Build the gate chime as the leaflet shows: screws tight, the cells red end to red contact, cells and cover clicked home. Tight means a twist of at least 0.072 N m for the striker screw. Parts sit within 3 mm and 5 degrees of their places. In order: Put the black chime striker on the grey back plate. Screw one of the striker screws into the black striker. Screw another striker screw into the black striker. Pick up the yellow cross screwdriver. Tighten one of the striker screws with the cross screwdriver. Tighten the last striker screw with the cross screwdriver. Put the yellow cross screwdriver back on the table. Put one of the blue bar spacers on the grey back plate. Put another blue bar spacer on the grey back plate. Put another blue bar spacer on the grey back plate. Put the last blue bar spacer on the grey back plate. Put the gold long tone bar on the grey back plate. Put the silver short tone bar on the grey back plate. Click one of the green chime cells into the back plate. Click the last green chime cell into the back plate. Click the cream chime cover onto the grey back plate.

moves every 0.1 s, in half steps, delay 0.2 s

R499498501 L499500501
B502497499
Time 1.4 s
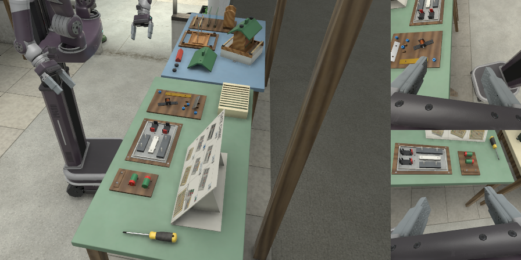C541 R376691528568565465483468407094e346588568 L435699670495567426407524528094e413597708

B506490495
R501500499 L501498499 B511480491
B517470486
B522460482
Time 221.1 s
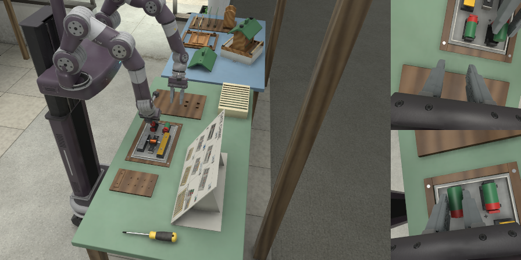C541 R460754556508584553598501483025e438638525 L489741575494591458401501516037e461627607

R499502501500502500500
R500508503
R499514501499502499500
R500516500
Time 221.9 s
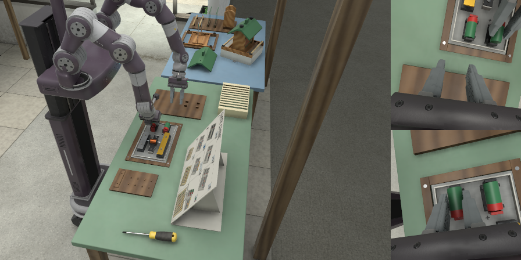C541 R460758556509585552598501481025e438642526 L489741575494591458401501516037e461627607

R497514500500500500500
R497516500
hold
hold
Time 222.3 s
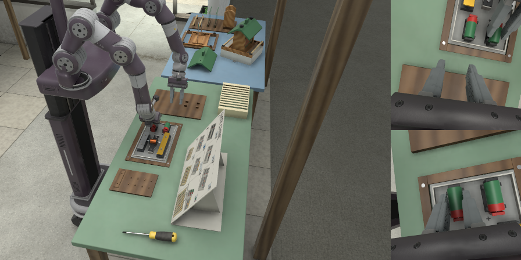C541 R460760556510584553598500481025e439644526 L489741576494591458401501516037e461628607

hold
R497502500500500500513
R497500500
hold
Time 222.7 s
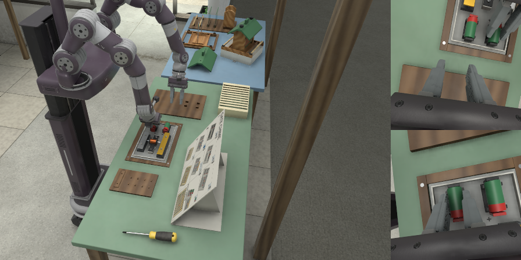C541 R460761556509584553598501482025e439645525 L489741575494591458401501516037e461628607

hold
hold
hold
hold
R499490499
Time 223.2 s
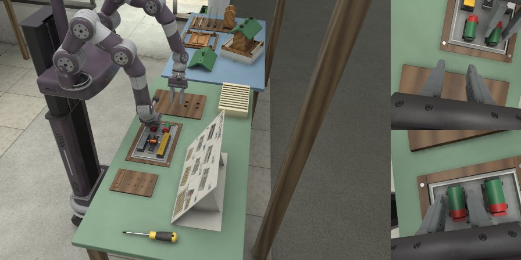C541 R460761556509584553598501482038e439645525 L489741575494591458401501516037e461627607

R497482500
R499476501
R499474504
R502482507
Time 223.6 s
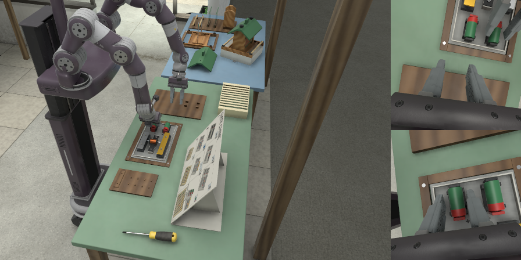C541 R460759556509584553598501482038e438643525 L489741575494591458401501516037e461627607

R500492508
hold
hold
R497498500
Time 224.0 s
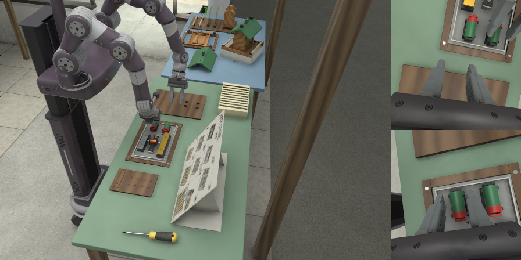C541 R461756557509584553598501482038e438640526 L489741575494591458401501516037e461627607

hold
R497498500500500500470
R497502500
R499506501
R499510501
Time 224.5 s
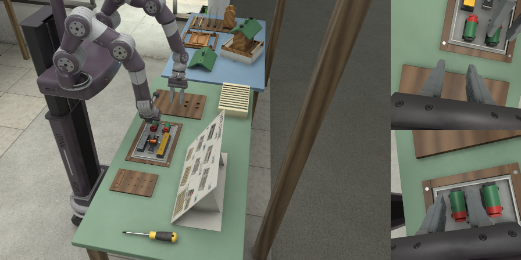C541 R460756557509584553598501482024e438640526 L489741575494591458401501516037e461627607

R499512501
R497518503
R499522504
R497524506
